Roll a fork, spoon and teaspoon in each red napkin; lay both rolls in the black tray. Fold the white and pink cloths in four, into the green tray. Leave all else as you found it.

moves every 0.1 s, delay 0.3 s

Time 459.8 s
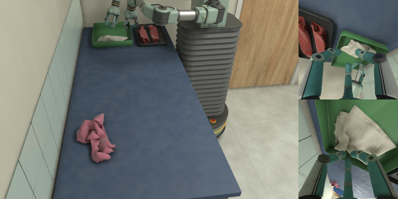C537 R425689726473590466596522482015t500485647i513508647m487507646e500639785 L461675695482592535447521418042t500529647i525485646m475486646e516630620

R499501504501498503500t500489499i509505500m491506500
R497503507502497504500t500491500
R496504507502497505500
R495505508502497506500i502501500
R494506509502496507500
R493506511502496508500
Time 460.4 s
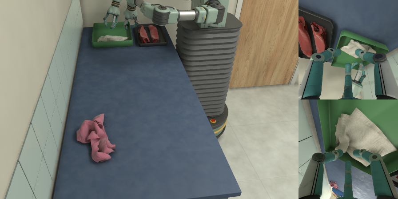C537 R423690728471590467596525485034t500474646i521512647m479513646e500640786 L461675695482592535447521418042t500529647i525485646m475486646e516630620

R493507512503495509500
R492507512503495510500
R491508512503495510500
R491508513503495509500
R492508512503495509500
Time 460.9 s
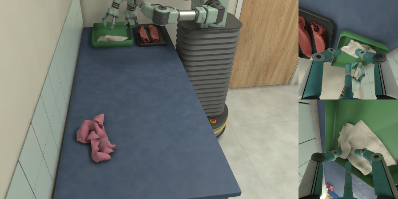C537 R420693732464587468593536492036t500474647i522513647m478513646e501642790 L461675695482592535447521418042t500529647i525485646m475486646e516630620

R493508511503496508500
R494510509502497506500
R496511507502498504500
R496512505501499503500
R498513503
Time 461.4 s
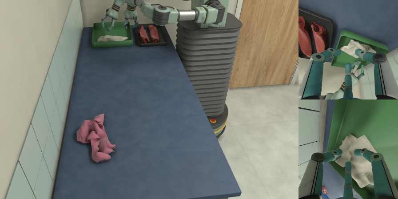C537 R414698738453583469587550502036t500474647i522513647m478513646e503647794 L461675695482592535447521418042t500529647i525485646m475486646e516630620

R498512502
R500507500
hold
hold
R502498500
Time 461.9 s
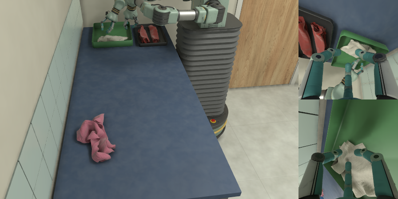C537 R412704740451582469585552503036t500474647i522513647m478513646e503650793 L461675695482592535447521418042t500529647i525485646m475486646e516630620

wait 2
R501500499
R501502500
R502505500
R502506500
R502507501
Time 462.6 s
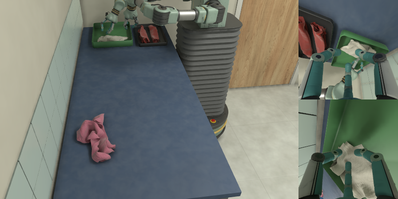C537 R412705741451582469585552503036t500474647i522513647m478513646e503651793 L461675696482592535447521418042t500529647i525485646m475486646e516630620

R501507501
R502506500
R502504500
hold
R501500500
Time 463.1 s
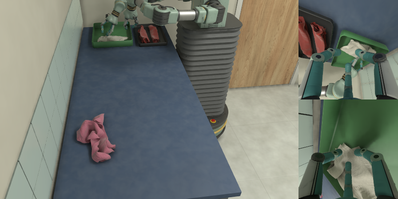C537 R412709741451582469585552503036t500474647i522513647m478513646e503653793 L461675696482592535447521418042t500529647i525485646m475486646e516630620

hold
Ri501500500
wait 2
R501498499
R499498498i502500501
R497498497
R496498496
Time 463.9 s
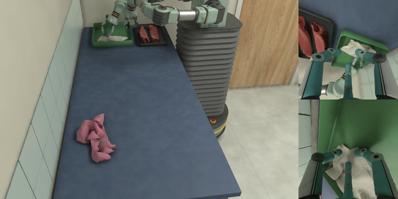C537 R412710741451582469585552503035t500474647i521513646m478513646e503654792 L461675695482592535447521418042t500529647i525485646m475486646e516630620

R495499496
R495499496
R494499496
R494499496i502501500
R494499496
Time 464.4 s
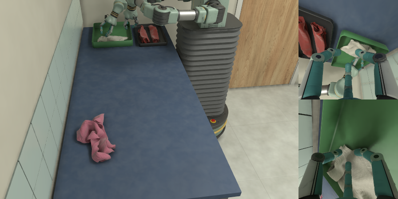C537 R410710740451582469585552503036t500474647i522513647m478513646e502654790 L461675695482592535447521418042t500529647i525485646m475486646e516630620

R495499497
R497499497
R498499498i501500501
R499499498
hold
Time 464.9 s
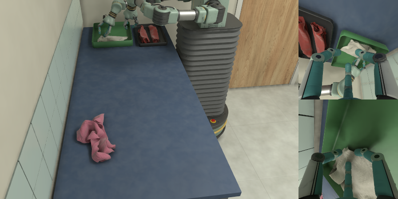C537 R406710739451582469585552503036t500474647i523513646m478513646e501654785 L461675695482592535447521418042t500529647i525485646m475486646e516630620

hold
hold
R501499498
R500499497
R499499495
R499499494i501500501
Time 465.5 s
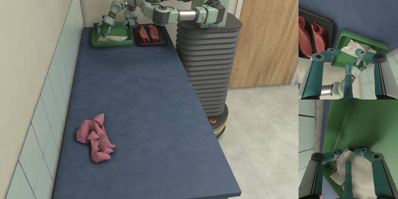C537 R405710739451582469585552503036t500474647i523513647m478513646e500654783 L461675695482592535447521418042t500529647i525485646m475486646e516630620

R498499493
R498499492
R497499491
R497499491
R498499491i500501500
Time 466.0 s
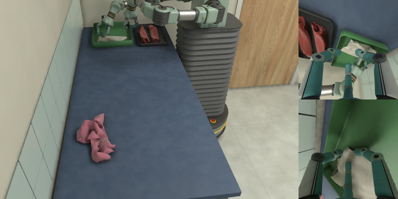C537 R404710737451582469585552503036t500474647i523512647m478513646e499654780 L461675695482592535447521418042t500529647i525485646m475486646e516630620

R499499492i499502500
R499499494
R500499495
R501499496
R502499497i499501500
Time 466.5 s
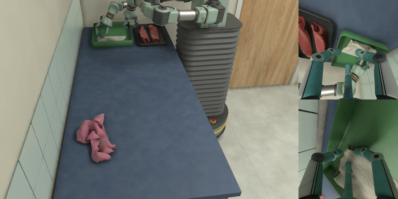C537 R402710734451582469585552504036t500474647i523512647m478513646e498654774 L461675695482592535447521418042t500529647i525485646m475486646e516630620

hold
hold
R504491499
R505483500
R505475501
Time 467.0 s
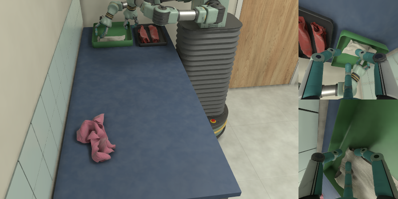C537 R401710733451582469585552504036t500474647i523513647m478513646e498653771 L461675695482592535447521418042t500529647i525485646m475486646e516630620

R508471501500500500500i500499500
R514470497501501497500
R521469493501503494500
R528470489501505492500
R531470487502506491500
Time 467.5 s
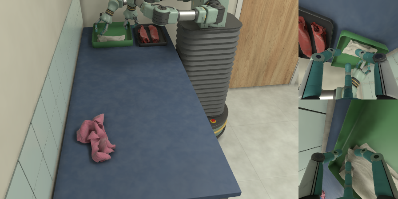C537 R402702733451582469585552503036t500474647i522513647m478513646e498650775 L461675695482592535447521418042t500529647i525485646m475486646e516630619

R532471487502506491500
R530472486502505491500
R528476488501505492500
R524479489501504492500
R521482492501504493500
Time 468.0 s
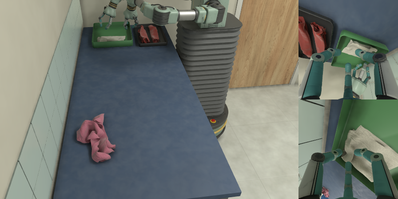C537 R415689728460588475591541497036t500474647i522513647m478513646e498639781 L461675695482592535447521418042t500529647i525485646m475486646e516630620

R517484493501503495500
R512490495501502497500
hold
hold
R501498500
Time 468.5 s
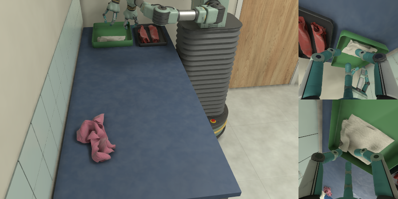C537 R424681724467592479595532492036t500474647i522513647m478513646e499631781 L461675695482592535447521418042t500529647i525485646m475486646e516630620

hold
hold
B500503500
B500508500
B500514500
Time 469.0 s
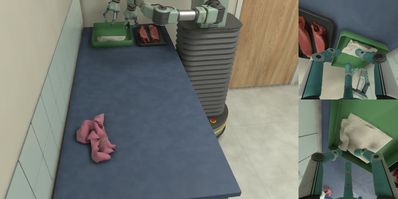C537 R425680724468592479595531492036t500474647i522513647m478513646e499630781 L461675695482592535447521418042t500529647i525485646m475486646e516630620

B500520500
B500525500
B499530500
B499536500
B500541500
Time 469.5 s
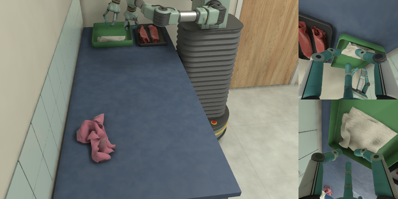C537 R426680717468592479595531492036t500474647i522513647m478513646e499630775 L462675689482592535447521418042t500529647i525485646m475486646e516630614

B500545500
B499549500
B499554500
B500558500
B500561500
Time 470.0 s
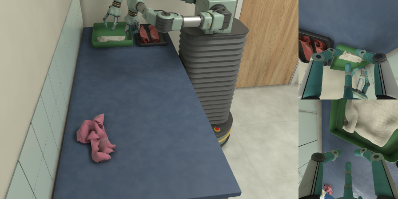C537 R429680696468592479595531492036t500474647i522513647m478513646e502630755 L465675668482592535447521418042t500529647i525485646m475486646e519630594

B499564500
B499567500
B499570500
B500571500
B499572500
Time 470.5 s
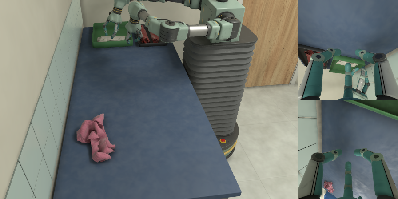C537 R433680663468592479595531492036t500474647i522513647m478513646e506630724 L469675635482592535447521418042t500529647i525485646m475486646e523630563

B499573500
B499574500
B500574500
B499574501
B499573501
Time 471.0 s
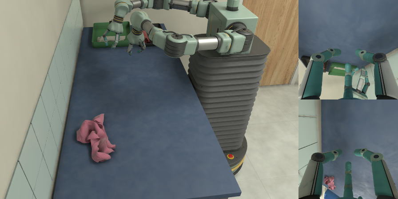C537 R438680625468592479595531492036t500474647i522513647m478513646e512630686 L475675596482592535447521418042t500529647i525485646m475486646e528630524

B499571500
B500570500
B500568500
B499565500
B499562500
